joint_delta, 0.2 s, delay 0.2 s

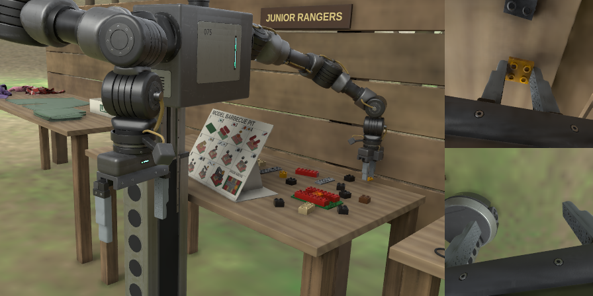R joints 117 78 -126 97 -80 4 108, 397 -594 253, 0 0 -100, 0 -100 0, 110. L joints 53 66 -85 55 -58 4 62, 402 675 37, 0 0 -100, 30 95 0, 31. Torso joints 804. Base. Camera 896 -1068 541, -56 80 -23, 82 58 3

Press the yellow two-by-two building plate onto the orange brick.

R499500500500501500500500 L511571476817503378452469 B500500500
